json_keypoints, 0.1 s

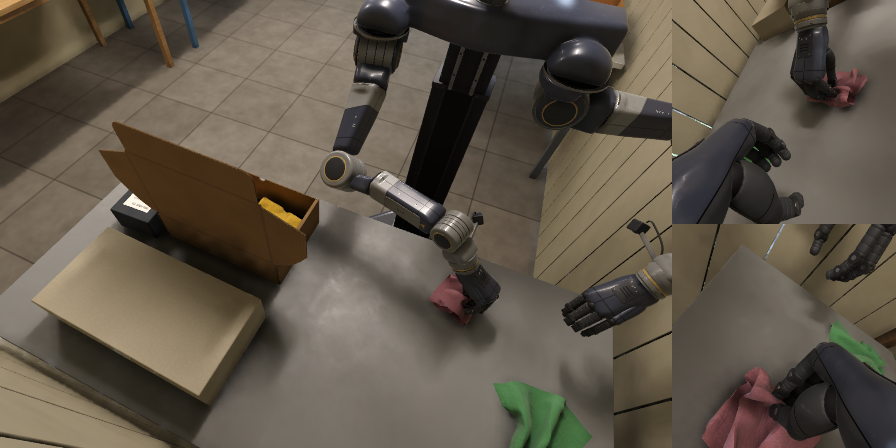R 418 209 808, 0 0 -100, 23 97 0, 0, tips 15 34 124, 21 48 125, 3 48 125, -13 47 122, -28 49 109. L 410 408 907, 0 0 -100, -64 76 0, 40, tips 15 -19 124, 21 -74 125, 4 -74 125, -12 -75 122, -28 -77 110. Base. Camera 918 31 1642, -55 -21 -81, -40 91 4
{"right": {"points": [417.2, 208.5, 927.5, 415.4, 199.2, 807.5, 420.0, 218.6, 807.6], "thumb": [15.0, 34.3, 123.9], "index": [21.2, 48.4, 125.0], "middle": [2.6, 48.0, 125.3], "ring": [-12.5, 47.4, 121.8], "little": [-28.0, 49.1, 109.5]}, "left": {"points": [410.2, 408.0, 1027.4, 390.7, 430.7, 907.3, 429.6, 384.6, 907.4], "thumb": [15.1, -19.1, 123.9], "index": [21.0, -74.4, 125.2], "middle": [3.9, -74.4, 125.3], "ring": [-12.3, -74.8, 121.7], "little": [-28.0, -76.8, 109.7]}, "base": [0.0, 0.0, 0.000]}

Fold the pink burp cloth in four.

{"right": {"points": [416.9, 206.6, 942.8, 415.1, 197.3, 822.8, 419.7, 216.8, 822.9], "thumb": [20.0, 70.0, 106.6], "index": [18.1, 27.4, 114.0], "middle": [4.8, 37.6, 119.1], "ring": [-12.6, 47.3, 121.8], "little": [-27.9, 49.1, 109.5]}, "left": {"points": [409.7, 408.0, 1027.6, 390.3, 430.7, 907.6, 429.2, 384.6, 907.7], "thumb": [15.2, -18.9, 123.9], "index": [21.0, -74.5, 125.2], "middle": [4.0, -74.0, 125.3], "ring": [-12.3, -74.8, 121.6], "little": [-28.0, -77.0, 109.6]}}
